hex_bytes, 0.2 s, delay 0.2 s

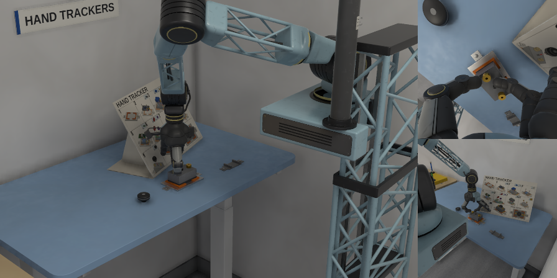R -115 883 1903, 0 100 0, -17 0 99, 21, tips 0 -23 158, 30 125 157, 0 21 160, -30 124 157. Base. Camera 1791, 0 38 93, 100 0 0

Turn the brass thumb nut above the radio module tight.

800800800800800800DD0800800800800800800800800800800800800800800800
